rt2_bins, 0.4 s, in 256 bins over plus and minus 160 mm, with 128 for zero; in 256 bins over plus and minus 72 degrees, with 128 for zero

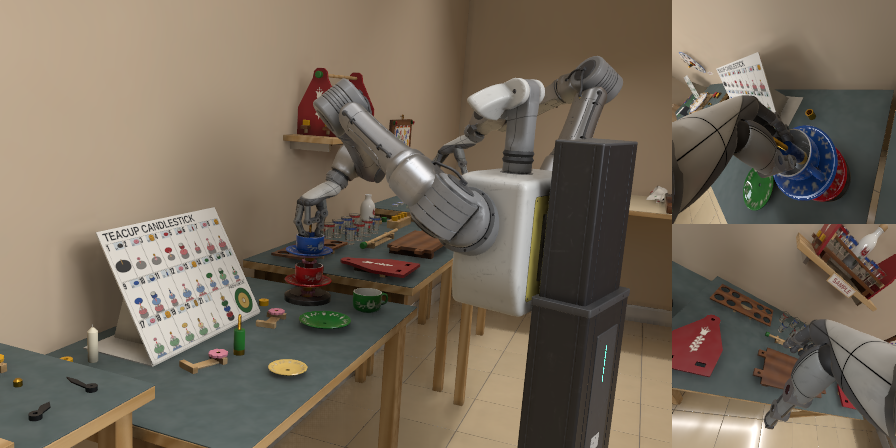R 502 -487 331, 0 0 -100, 100 0 0, 104, tips 9 -10 133, 25 112 135, 7 113 135, -11 113 131. L 653 -18 195, 1 1 -100, -38 -93 -1, 19, tips 15 -31 135, 26 -67 135, 7 -66 135, -11 -43 71. Base. Camera -584 1364 570, 63 -76 -19, -76 -64 5

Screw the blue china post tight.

0 128 128 128 128 128 128 0 128 128 128 128 128 128 128 128 128 128 128 128 128 128 126 128 129 51 253 131 107 118 125 139 123 127 138 122 128 128 124 128 128 128
